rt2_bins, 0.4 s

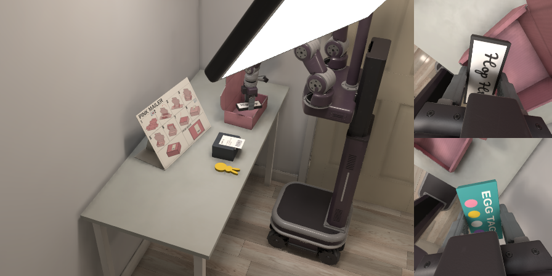R 400 -243 350, 10 -2 -100, 71 -70 8, 56. L 422 90 132, 0 0 -100, 61 -79 1, 54. Base. Camera -169 2042 1461, 31 -73 -61, -92 -39 0

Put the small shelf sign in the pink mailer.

0 127 128 128 128 128 128 130 136 93 128 128 128 80 135 128 128 128
